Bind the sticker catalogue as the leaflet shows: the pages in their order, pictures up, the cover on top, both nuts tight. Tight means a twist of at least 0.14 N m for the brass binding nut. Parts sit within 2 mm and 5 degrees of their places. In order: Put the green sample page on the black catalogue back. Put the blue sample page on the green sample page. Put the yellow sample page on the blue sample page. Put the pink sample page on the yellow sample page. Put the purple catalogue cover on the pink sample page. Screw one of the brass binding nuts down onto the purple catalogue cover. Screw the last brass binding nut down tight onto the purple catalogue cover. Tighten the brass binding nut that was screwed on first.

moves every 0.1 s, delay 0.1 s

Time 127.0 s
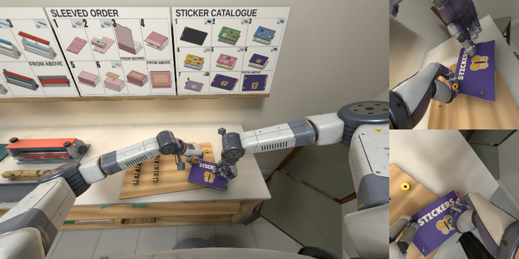C546 R526643319444583491581556514013t515533624i523561625m506561625r490540566l479539559e605554306 L501644334502600501405502468011t516465624i524440625m506438625r490460559l479460554e403599291 E497545

L501500502499548499500
L501500502499550499500t501484494i499506498m499508497l500499498
L502500502499552499500t501483494i499508498r499499499
Rm501512503 L502500501500555499500t501482493m500509496
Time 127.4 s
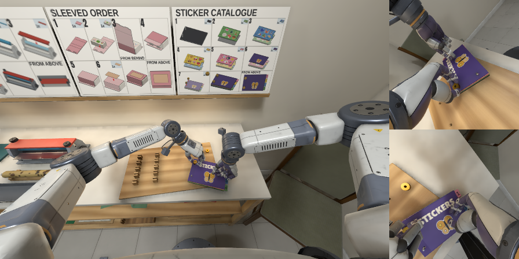C546 R526643319444583491581556514013t515533624i523561625m506561625r490540566l479539559e605554306 L501643334503600499407503537011t516465624i524439625m506438625r490459557l478459552e410592300 E497545

Ri502508502 L502500501499556500500e553483525
L502500501499556501500t500483493r500498499
L502500501500557501500e558480517
L502500500500556501500t499484494i498507497m499508496
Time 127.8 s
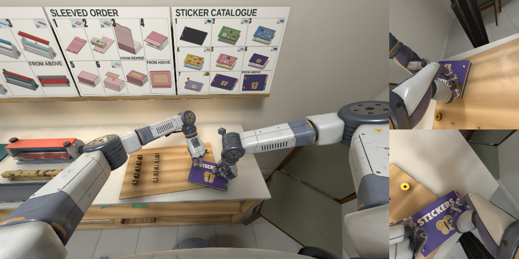C546 R526643319444583491581556514012t515533624i524560625m506560625r490540566l479539559e605554306 L501644335502600496461504592011t516465624i524439625m506439625r490458556l478459551e431587309 E497545

L502500500499549501500e546482507
L502500500499540501500e536482506
L501500500500525501500t500480493i499509497m500508497
Rm500512503 L501500500500510501500t500479492i499510497m500509496
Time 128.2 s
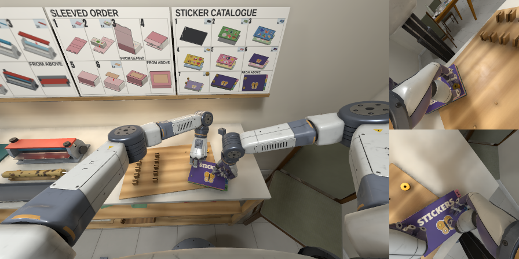C546 R526643319444583491581556514012t515533624i524560625m506560625r490540566l479539559e605554306 L501644335500600496525504597011t516465624i523439625m505439624r490457556l478459551e450579313 E497545

Lt499480493
hold
hold
R500506500 L500500500500499501500t500488496i499506498m500506498
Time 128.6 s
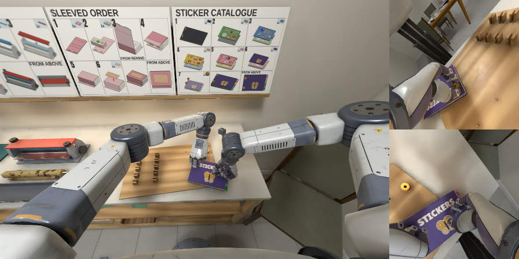C546 R526643319444583491581556514013t515533624i524560625m506561625r490540566l479539559e605554306 L502644335499600496528504596011t516465624i524439625m505439624r490457556l478459551e452578313 E497545

L500500500500497500500t500498500i500501500m500501500
L500500500500496500500t500502500i500498500m500498500
L500500500500495500500t500503500i500496500m500496500
L501499501500490500500t500504500i500495500m500495500
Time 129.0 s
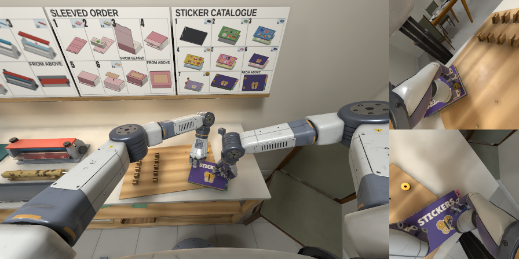C546 R526643319444582491581557514013t515533624i524561626m506561625r490540566l479539559e605554306 L501643335499600496524504597015t516467625i525438625m505438625r490457556l478459551e451579313 E497545

L500499501500483500500t500502499m500497500
L499500501500467500500t500503500i500499500m500499500r500501501l500500501e471505499
Ri502508501m501511503 L499500501500453500500t500503500i499499500r500502504l500500503
L498500501500445500500m501499500r500501503l500501503
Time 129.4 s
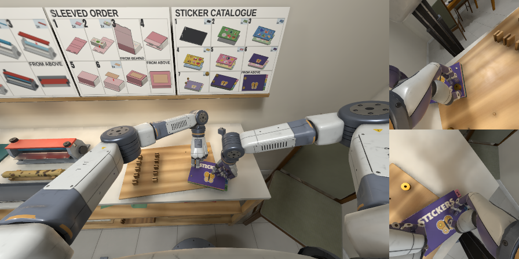C546 R526643319444582491581557514013t515533624i524561626m506561625r490540566l479539559e605554306 L501643334500600496489503599022t516471624i525434625m505434625r490458556l478459551e444580313 E497545

Ri501508501m501510503 L498501501500444500500t500502500r500501507l501502505e441512486
R501506500 L499501501500443500500r500501505l501501503
Ri501507502 L500500500500444499500t499501500r500500504l500500503
Ri501506502 L500500500500447499500r500500502l500500502e451503479
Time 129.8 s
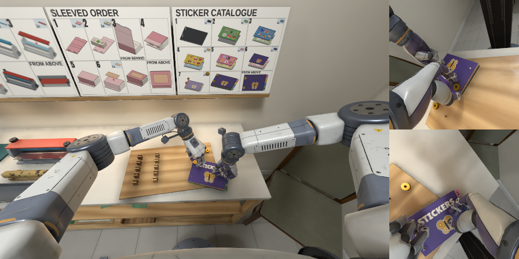C546 R526642319444582491581557514014t515533624i524562625m506561626r490540566l479539559e605554306 L501643334501600498420503561025t516473624i524433625m506433625r490459563l479460556e421585308 E497545

L500501500500450499500r500500502
L500501500501454499500
L501501499501457499500l501500501e477506484
Rm500509502 L502500499500458499500e488525479
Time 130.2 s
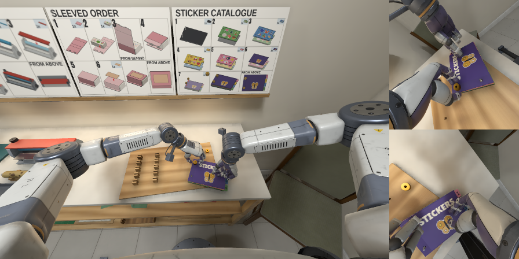C546 R526643319444582491581557514013t515533624i524562625m506561626r490540566l479539559e605554306 L501643334503600500400503494025t515473624i524433625m506433625r490459565l478460558e404585300 E497545

Ri501506501 L502501499500457500500r500500501e500547471
L501501501501454500500l500501501e511555468
L501501502501450500500
L501500501501447501500
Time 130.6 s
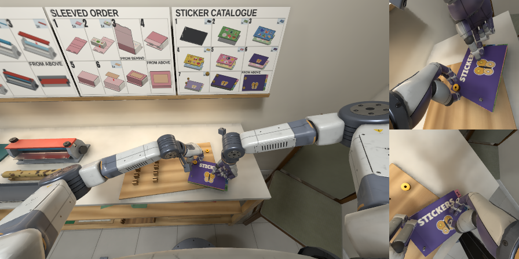C546 R526643319444582491581557514013t515533624i524561625m506561625r490540566l479539559e605554306 L501643334503600502423503436025t515473624i524433625m506433625r490459566l479461559e403601290 E497545

Ri501505502 L502501501501452501500
L502502501501465501500
Rm501509503 L501503501500479501500
L500502501500491501500
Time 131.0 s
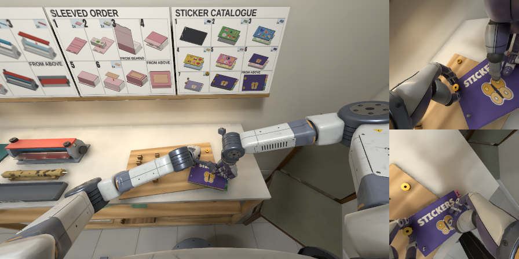C546 R526643319444582491581557514013t515533624i524561626m506561625r490540566l479539559e605554306 L501643334501600504473504404025t515473624i524433625m506433625r490459566l479461560e415613285 E497545

R500506499
hold
hold
Ri500506501 L500501501500498500500t500495500i500504500m500504500
L500501501500497500500
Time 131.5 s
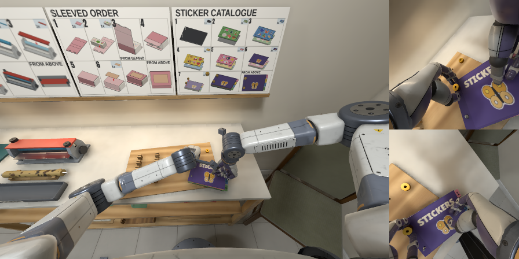C546 R526643319444582491581557514013t515533624i524561626m506561625r490540566l479539559e605554306 L501643334501600504477504403025t515473624i524433625m506433625r490459566l479461560e417615284 E497545

hold
L500501501t500496500i500504500m500504500
Ri501505501m500508503 L500501501500501500500t501500500i500499500m500499500
L500501501500504500500t501489497i499504499m500504498r500500498l500499499
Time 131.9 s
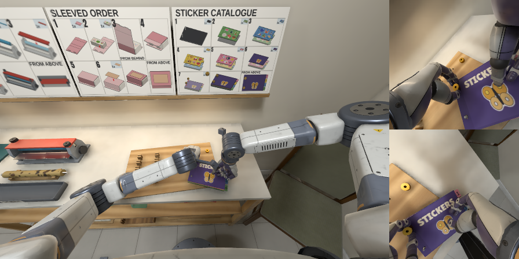C546 R526643319444582491581557514013t515533624i523561625m506561625r490540566l479539559e605554306 L501643334501600504479504402017t515469624i524438625m506437625r490459566l479461560e418615284 E497545

L500501501500510500500t502481493i499507497m499508496r500500497l501500497
L500501501500517500500t502479492i499509497m499510496
L500501502499532500500t502478491i499509497m500510496r500500497l501499497
L500500502499547500500t502476490i498510496m500511495r500500497l501499497
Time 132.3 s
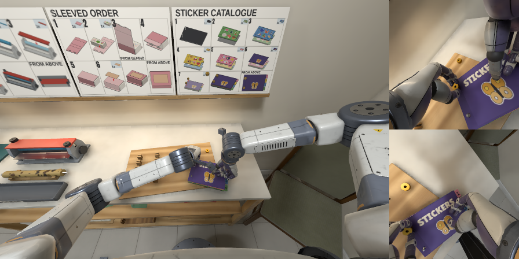C546 R526643319444583491581556514013t515533624i524561625m506561626r490540566l479539559e605554306 L501644334501600504466504406012t516466623i524440624m505439624r490459564l479461557e414613284 E497545

L499500502500552500500t502474489i498511496m500512495
L499501502500550499500t502474488r500500497l500500498
Ri501504502 L500500502499547499500t502475489l500500498
L500500502499547499500t501476489r500499497l500500498e501471522
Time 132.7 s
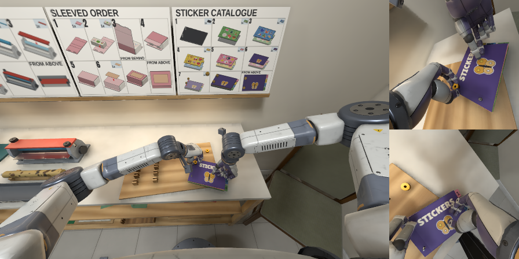C546 R526643319444583491581556514013t515533624i524561625m506561626r490540566l479539559e605554306 L501644334502600502418503442011t516465623i524440624m506439624r490460561l479460555e403601289 E497545

Rm501508502 L500500502499547499500t501477490i498510496m500512495r500499497l500499498
L501500503499547499500t501479491m500511495
L501500502499549499500t501480492i498509497r499499498l500499499
Rm501509502 L501500502500552500500m500510496l500499499
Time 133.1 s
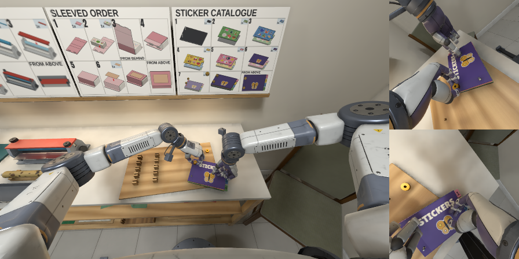C546 R526643319444583491581557514012t515533624i524560626m506560626r490540566l479539559e605554306 L501644334503600499401503514011t516465623i524440624m506438624r490459557l479459552e407592298 E497545

Ri501506501 L502500502500555500500t500480492r499499499
L502500501499556500500r500499499e555482526
L502500501499556500500t500481493
Ri501506501 L502500501499557501500
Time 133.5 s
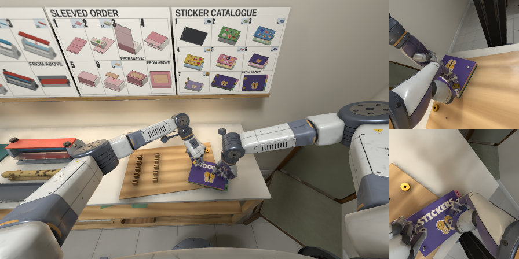C546 R526643319444582491581557514012t515533624i524560625m506560625r490540566l479539559e605554306 L501644334503600497439504579011t516465623i524440624m506439624r490458556l478458551e426588307 E497545

L502500501500555501500t500481493e555483511
Ri501506501 L502500500500547501500
Ri501506501 L502500500499537501500
Rm500510503 L501500500499521501500
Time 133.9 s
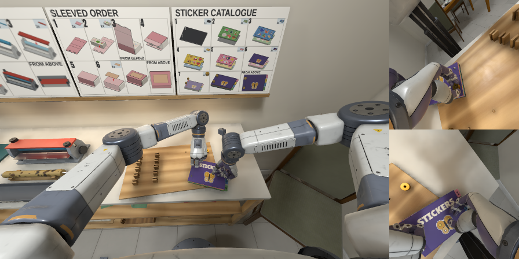C546 R526643319444582491581557514013t515533624i524561625m507560625r490540566l479539559e605554306 L501644335500600497503503600011t516465623i524440624m506439624r490457556l478458551e447582312 E497545

hold
Lt499485494i499506498m500507497
Lt499489496i499504499m500505498
L501500501500501500500
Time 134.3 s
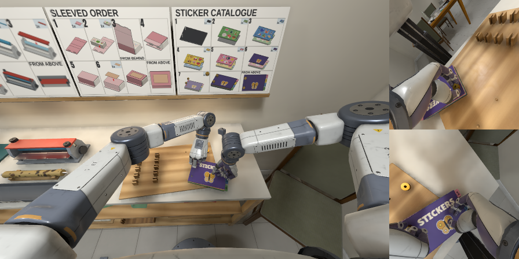C546 R526643319444583491581556514013t515533624i524561625m506560625r490540566l479539559e605554306 L501644335499600496528504596011t516466624i524440624m506439624r490457556l478458551e451581312 E497545

Ri501505502 Lt499487496
Lt499486495i499506498m500507497
L500500500500499500500t499493498i499503499m500503499
L500500500500497500500t500501500i500501500m500501500
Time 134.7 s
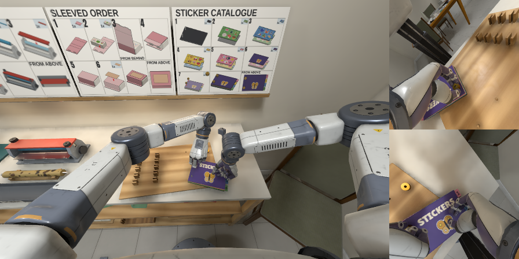C546 R526643319444583491581556514013t515533624i524561625m506561625r490540566l479539559e605554306 L501644335499600496529504596012t515466623i524439625m506438624r490457556l478458551e452580312 E497545

L500500501500496500500t500502500i500498500m500498500
L501500501500496500500t500504500i500495500m500496500
Ri500506501m500510503 L501500501500493500500i500496500e495497501
L500498501500488500500e490493503
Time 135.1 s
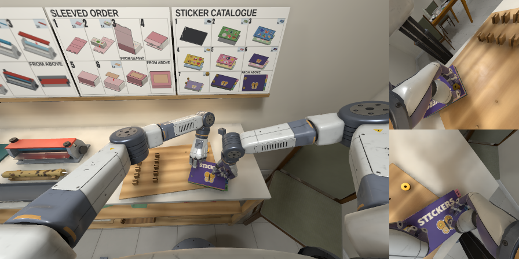C546 R526643319444582491581557514013t515533624i524561626m506561625r490540566l479539559e605554306 L501643335499600496525504597017t515468624i524437625m506436625r490457556l478458551e451581312 E497545

L499498502500476500500t500502500i500499500r500502502l500501501
Rm501510503 L499499501500459500500t500503500i500498500r500502506l501502505e463504499
L499501500500448500500m501499500r500500505l500501504
L498500501500444500500t500502501r500501504l500501503
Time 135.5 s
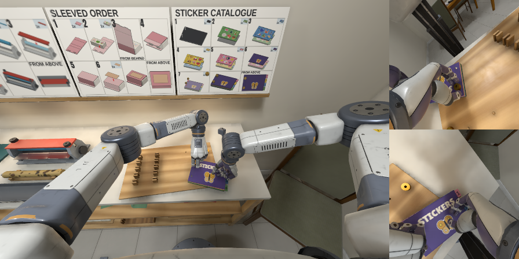C546 R526643319444582491581557514013t515533624i523561625m506561625r490540566l479539559e605554306 L501643335500600497489503599022t515471624i524434625m506434625r490459558l478459552e442580312 E497545

Ri501505501 L499501500500444499500r500500502l500500502
L499500500500443499500r500500502
Ri502505502 L500500500500445499500r500500502
L500500500500449499500r500500502l500500502
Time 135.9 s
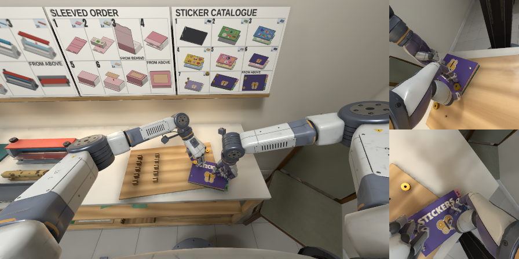C546 R526643319444582491581557514013t515533624i523561625m506561625r490540566l479539559e605554306 L501643334502600498420503560025t515473625i524433625m507433625r490459562l478460556e419586306 E497545

Rm501509504 L500501500500453499500r500500502
L500501499501454500500r500500502
L501501498501456500500l501500501e482516480
Ri501506501 L502500499501456499500e495541472
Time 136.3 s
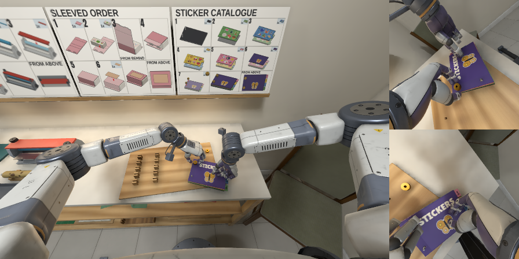C546 R526643319444582491581557514013t515533624i524560626m507561626r490540566l479539559e605554306 L501643334502600500400502494025t515473625i524433625m507433625r490459565l478460558e403586299 E497545

L501501500500453499500e507553468
Rm500509502 L501501501501450500500l500501501
Ri500506501 L502501502501447501500
L502500502501448501500
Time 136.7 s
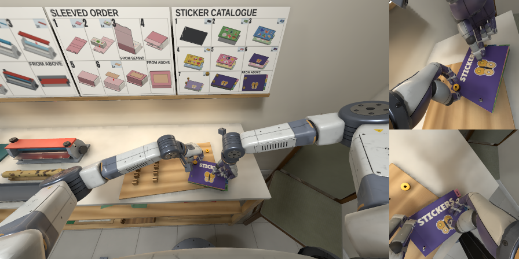C546 R526643319444583491581557514013t515533624i524561626m507561626r490540566l479539559e605554306 L501643334503600502425503434025t515473625i524433625m507433625r490459566l479460559e405604288 E497545

L501502501501460500500
L500503501501475501500
L500503501500489501500
hold
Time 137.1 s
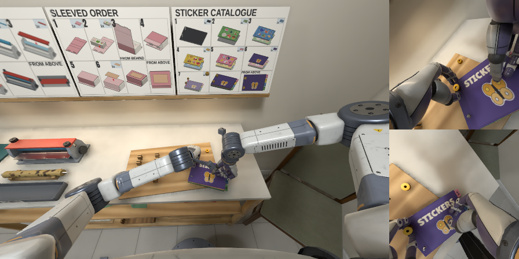C546 R526643319444582491581557514013t515533624i523561625m506560625r490540566l479539559e605554306 L501643334502600504474504404025t515473625i524433625m507433625r490459566l478461559e416614284 E497545

hold
L500501500500498501500t500497500i500501501m500501501
L500501500500496501500t500494500i500503501m500504501
Ri501505501m501510502 L501501500i500504500
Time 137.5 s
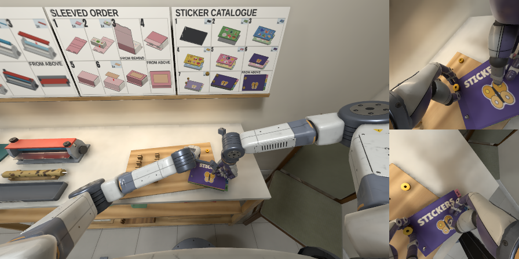C546 R526643319444583491581556514013t515533624i523561625m506560625r490540566l479539559e605554306 L501643334501600504478504403025t515473625i524433625m507433625r490459566l478461559e417615284 E497545

Lt500495500i500506500m500506500
L500501501500502500500t500496499i500503499m500503499
Ri501505502m501510503 L500501501500504500500t501487496i499506498m499506497r500500498l501499498
L500501501500509500500t501486495i499505498m499506497r500500497
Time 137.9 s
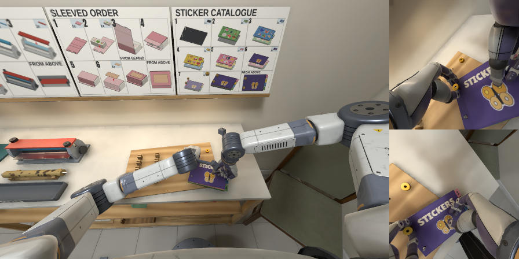C546 R526643319444582491581557514013t515533624i524561625m506560625r490540566l479539559e605554306 L502643334501600504479504402015t515468625i524439626m507437626r490459566l478461559e418615284 E497545

L500500501500517500500t501488496l501499497
L500500501499533500500t501487495i499505498m500507497r500500497
L499501501499547500500t500484494i499507498m500509496r500500497l500500498
Rm500510503 L499501502499551500500t500482493i499508497m500510495l500500498
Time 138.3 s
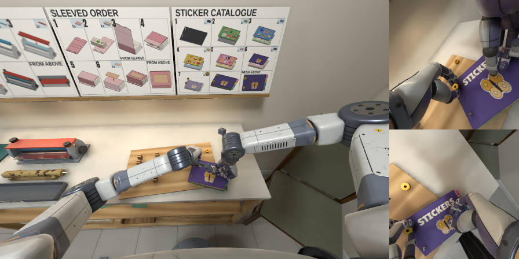C546 R526643319444582491581557514013t515533624i524561626m507561625r490540566l479539559e605554306 L501644333501600503453503412012t516466624i523440625m506438625r490459563l479460556e411611285 E497545

L499500502499550499500t501477491i498510497m500512495r500500497l500500498
L500500502499548499500l500499498
Ri502505501 L500500502499547499500t500477491r500499497l500499498e501471522
Rm500509503 L500500503499547499500t500478491i499509497m500511495l500499498
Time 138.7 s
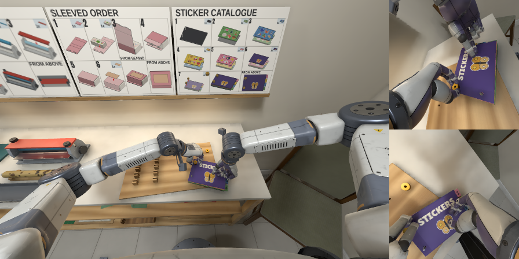C546 R526643319444582491581557514013t515533624i524560626m506561625r490540566l479539559e605554306 L501644333502600501406502465011t516465624i523440625m506438625r490459559l479460554e403598292 E497545

L500500503499548499500t499480492i499508497r500499498l500499498
Ri501506501 L501500503499551499500t499482493m499510496
L501500502499554500500t499483493i499507497m499509496r499499499
L502500502499555500500t498483494e550488525
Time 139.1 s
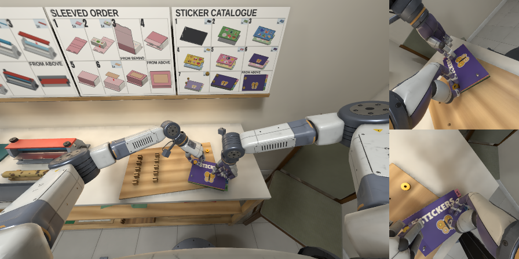C546 R526643319444583491581556514013t515533624i524561625m506561625r490540566l479539559e605554306 L501644334503600499406503533011t516465624i524440625m506438625r490458557l478458552e411592300 E497545

L502500502499556500500t498484494i499507498r499499499e555481525
L502500501499556500500t498483494r500499499
Rm501509503 L503500501499556500500t499482493i498507498
Ri500505501 L503500501499555501500t499482493e555483510
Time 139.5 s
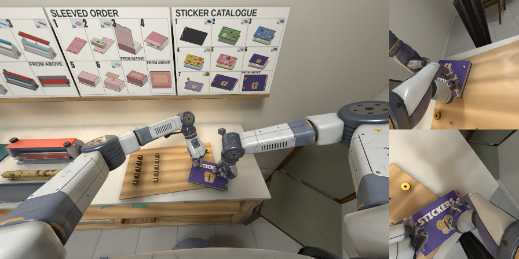C546 R526643319444583491581556514013t515533624i524561625m506561625r490540566l479539559e605554306 L501644334502600497458503590011t516465624i524440625m506438625r490458556l478458551e433586309 E497545

L503500500499546501500
L503499500499536501500
L502499500500520501500
hold
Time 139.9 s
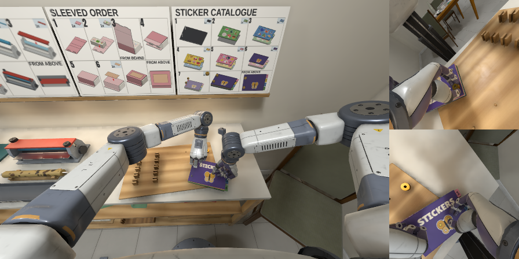C546 R526642319444583491581556514013t515533624i524561625m506561625r490540566l479539559e605554306 L501644335499600496523504597011t516465624i523440625m506438625r490457556l478458551e450581312 E497545

Lt498483493
L501500500499501500500
hold
Rm501509503
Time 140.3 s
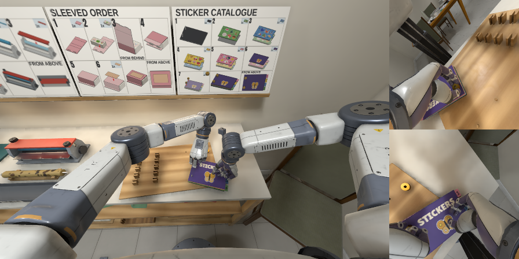C546 R526642319444583491581556514013t515533624i524561625m506561625r490540566l479539559e605554306 L501643335498600496529504596011t515466623i523440625m506438625r490457556l478458551e452580312 E497545

Ri501505502 Lt498482493
L501500499500499500500t499491498i499504499m500505499
L501500500500497500500t500501500i500499500m500499500
L502500500500496500500t500502500i500497500m500498500
Ri501505501 L502500500500496500500t500504500i500495500m500496500
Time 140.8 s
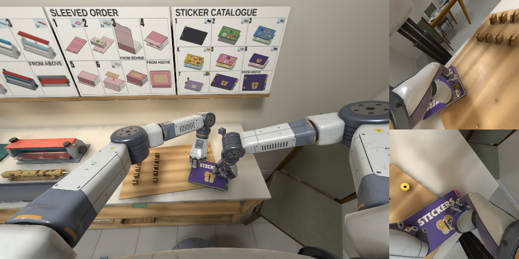C546 R526642319444583491581556514013t515533624i524561626m506561626r490540566l479539559e605554306 L501643335498600496527504596013t515467624i523440625m506437625r490457556l478458551e451580312 E497545

L501500501500493500500m500496500e495497501
Rm501508503 L500498501500487500500m500498500e490493503
L499497501500473500500t500502500i500499500r500501501l500501501
L499499501500457500500t500502500i500499500r500501502l500500503e461506498
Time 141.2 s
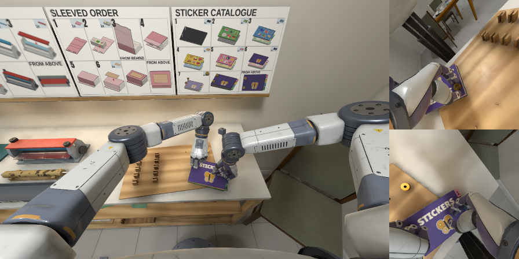C546 R526643319444582491581557514013t515533624i524561625m506561626r490540566l479539559e605554306 L502643334499600496516504599021t515470624i523435625m506433625r490457556l478458551e449579313 E497545

L498501501500447500500t500503500i500498500m500499500r500502506l501502505
L498501501500444500500r500501504l500501503
Rm500509502 L498501500500443499500r500503504l501503504
L499500500500443499500r500502503
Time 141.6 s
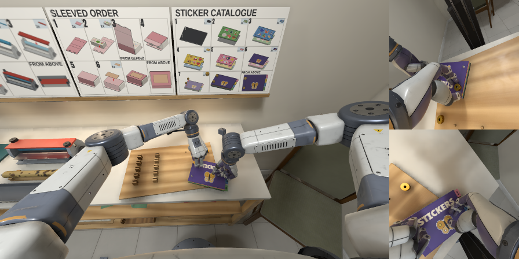C546 R526643319444583491581557514012t515533624i524560625m507560626r490540566l479539559e605554306 L502643334500600497449503586025t515473624i523434625m506433625r490459561l478460555e430583310 E497545

L499500500500446499500r500501503l501501503
L500500500501450499500
L500501500501452500500r500499502e465496484
L501501499500454500500l500499501e474501485
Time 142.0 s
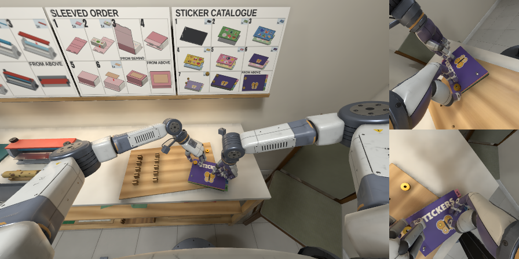C546 R526643319444582491581557514013t515533624i524561625m506560625r490540566l479539559e605554306 L501643334502600499403502525026t515473624i523433625m506432625r490461564l479462558e409587302 E497545

L501501499500457499500e484521479
Rm500510503 L502501499501457499500r500500501e496544471
L501500500501453500500e508551469
L501500501501450500500
